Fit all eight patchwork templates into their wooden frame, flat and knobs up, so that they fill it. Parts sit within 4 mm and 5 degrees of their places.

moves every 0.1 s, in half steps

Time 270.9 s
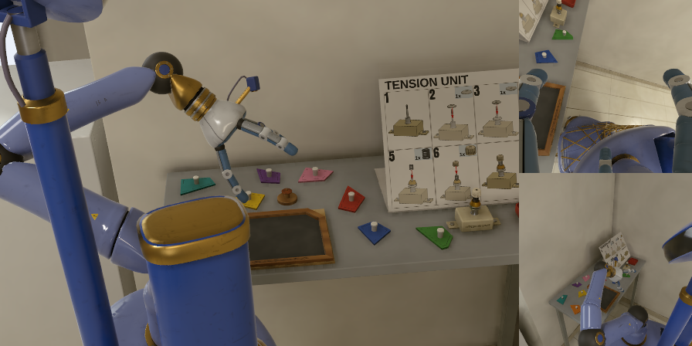C532 R492677544573566482477499403142t500418647i571541647m429541647e378655515

hold
R501500502
R504504507499496503500
R510508517499490506500
R518514529501484509500e517472504
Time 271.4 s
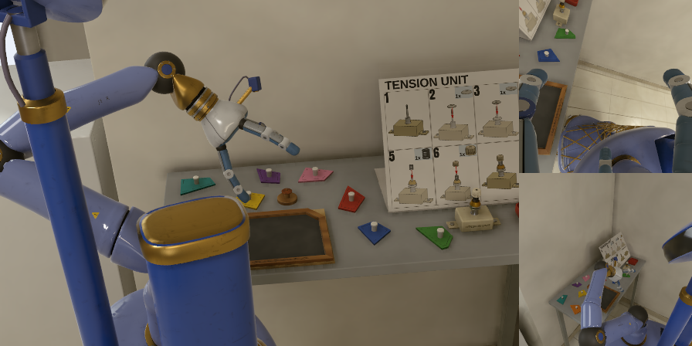C532 R493678546572568484480498402142t500418647i571541647m429541647e379652515

R524520539502478511500e524464509
R529526550501472513500e533452508
R532530560505466516500e544440506
R536532570508462516500e554432504
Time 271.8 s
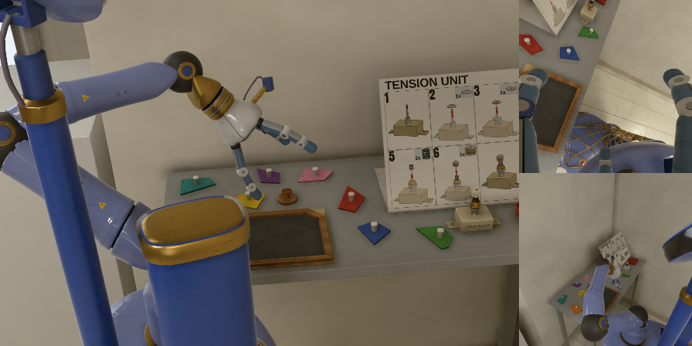C532 R498683556567575497498498400142t500418647i571541647m429541647e386643518

R535534577512460516500e566426500
R537534583516458514500e578422497
R539530586519458512500e590420494
R541526585524460509500e603420488
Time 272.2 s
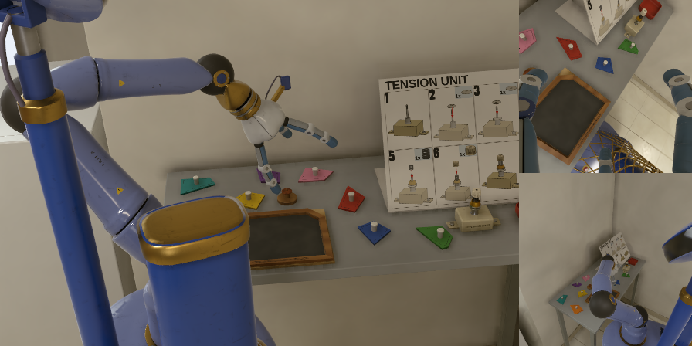C532 R505690574556580522526508404142t500418647i571541647m429541647e401628519

R541522583528464507500e615424481
R546516575530470503500e625430475
R550510566531476497500e634438469
R556506553530484496500e642448460
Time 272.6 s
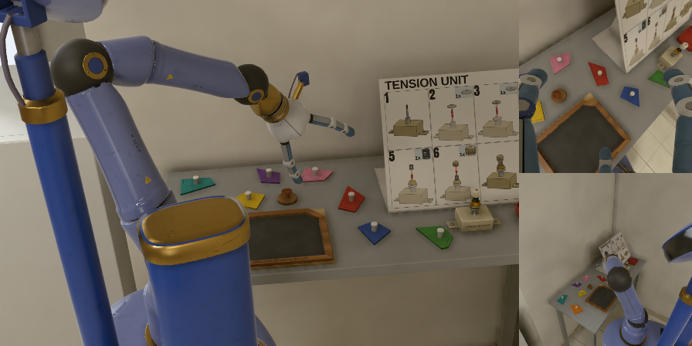C532 R514693590546575548545527415142t500418647i571541647m429541647e426614516

R561506538527494495500e649462453
R566508523523502495500e652476446
R565514507517508497500e652490442
R562520495511512498500e648504439
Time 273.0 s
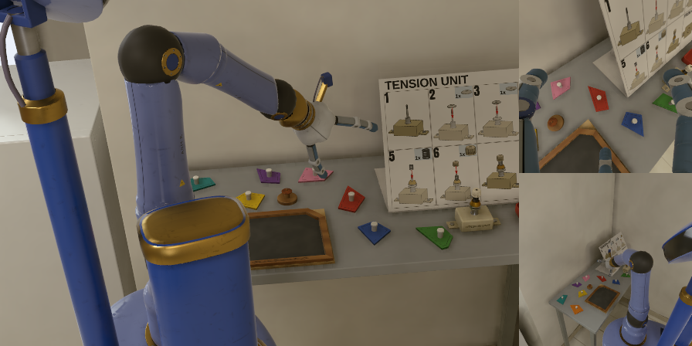C532 R528695595548565559546538420142t500418647i571541647m429541647e455608506

R558526483504514502500e643518438
R554528469496516505500e631530434
R548524459493518507500e615538432
R542520451490518506500e599544432
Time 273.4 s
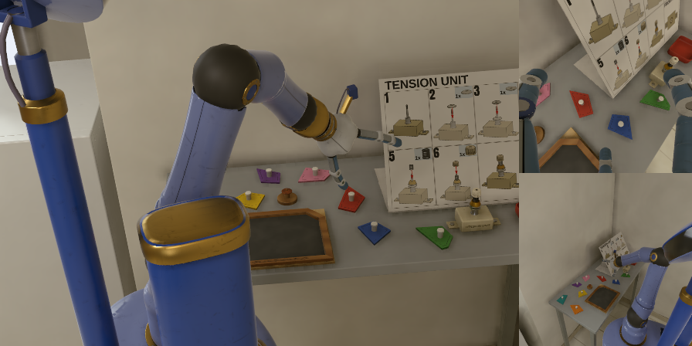C532 R539700589553567552535539415142t500418647i571541647m429541647e482614493

R536514445488518507500e585548432
R528510443486516511500e571550433
R519508444487512513500e560550437
R511506449487508513500e548548445
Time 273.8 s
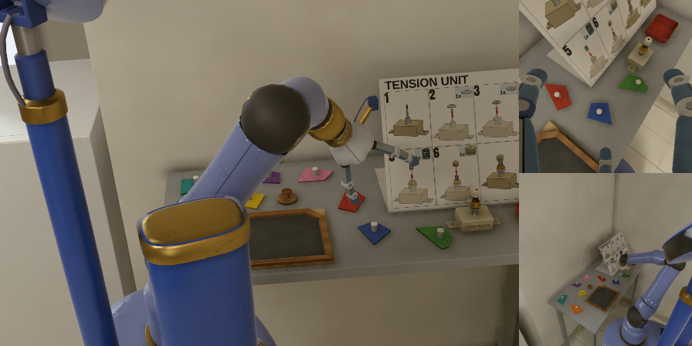C532 R546703577552575540523533408142t500418647i571541647m429541647e497624479

R504506453488506515500e536544452
R501504460490504513500e528538462
R499502468492502510500e521530469
R500502477494500506500e515522479
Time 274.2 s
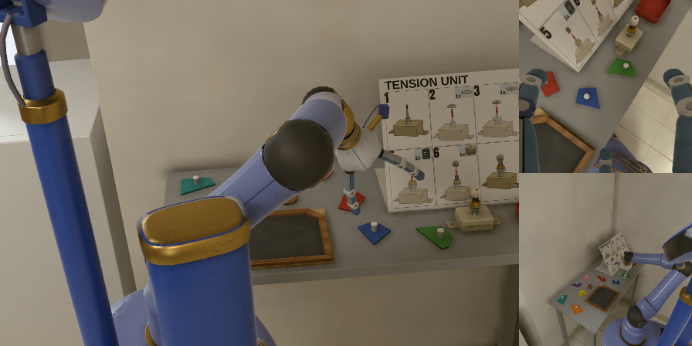C532 R546704568546582533517528406142t500418647i571541647m429541647e503632470

R499502487496500505500e509514488
hold
hold
hold
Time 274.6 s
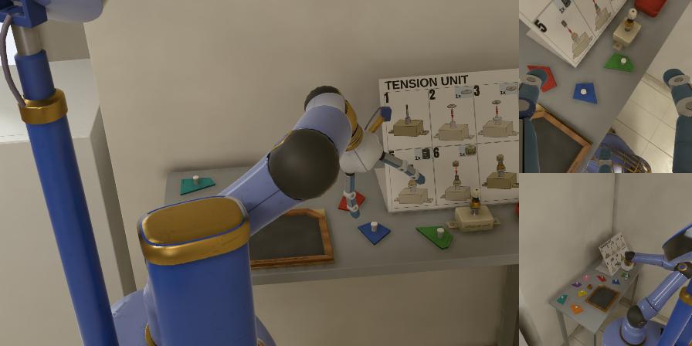C532 R546705566544584532517527405142t500418647i571541647m429541647e505634468

R528510507499508503500t500502500i499499500m501499500
R556524515498518504500t500507500i494496500m506496500
R579536522498524504500t500512500i490494500m510494500
R587544524498528504500t500511500i490495500m510495500
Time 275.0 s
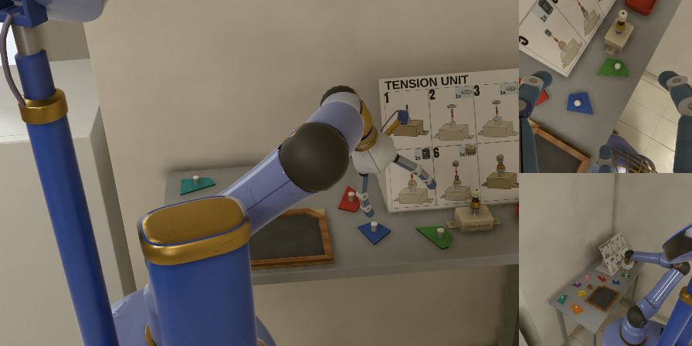C532 R553708568545585527508526404137t500423647i566538647m434538647e510635475

R589552523499528506500t500508500i491495500m509495500e555540563
R585560523499528506500t500506500i491495500m509495500e556550560
R577570518499524503500t500505500i491495500m509495500e551554556
R564578517499520503500t500505500i491495500m509495500e545554550
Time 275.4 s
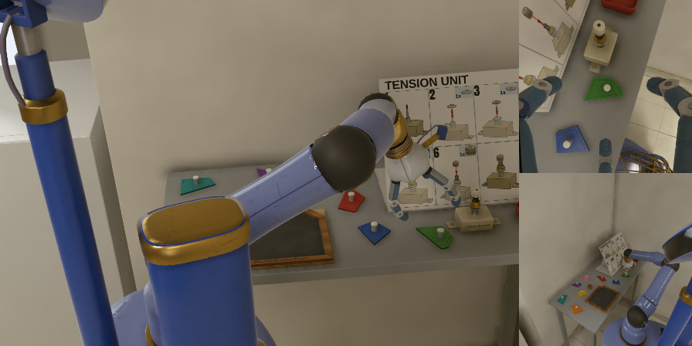C532 R573722572544588516486524404108t500436647i553530647m447531647e521645488

R542572512500514500500t500507500i491495500m509495500e533546534
R522556505t500508500i491494500m510494500
R508530502501502497500t500508500i490494500m510494500
Rt500508500i490494500m510494500
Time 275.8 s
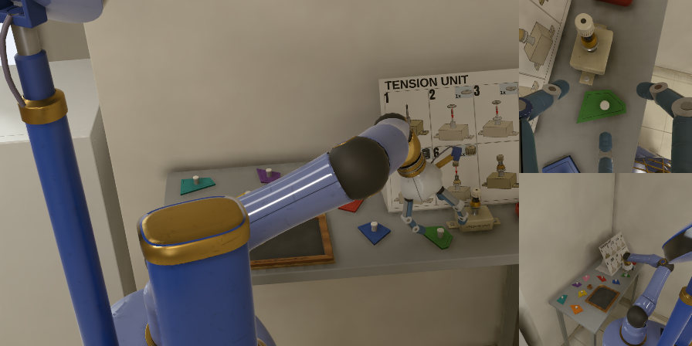C532 R579734574545588513480524405088t500444647i543525647m457525647e526652493

R500502500t500508500i490494500m510494500
Rt500508500i489494500m511494500
Rt500510500i489494500m511494500
Rt500512500i489494500m511493500
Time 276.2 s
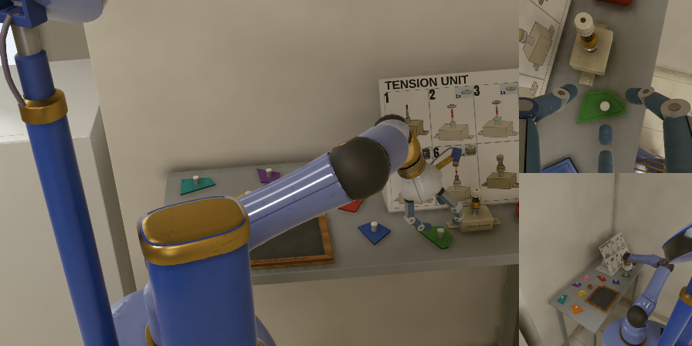C532 R579734574545588513480524405058t500456647i529517647m471517647e526652493

Rt500513499i495497499m505497499
Rt500513499i495497499m505497499
Rt500512500
Rt500501499i494497498m506497498
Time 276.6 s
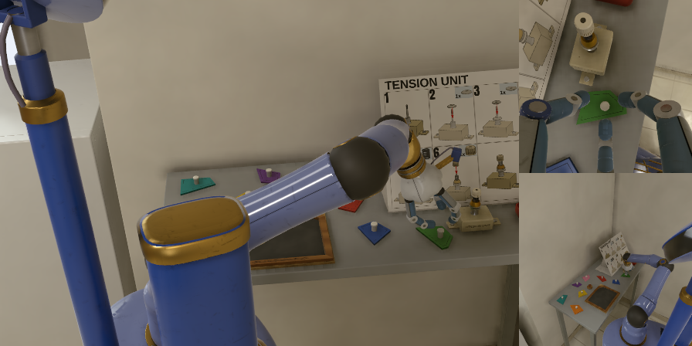C532 R579734574545588513480524405036t500472646i522513646m478512646e526652493

Rt500501500i499500500m501500500
Rt500501500
Rt500506499i498498499m502498499
R498506501t500502501i500500501m499500501
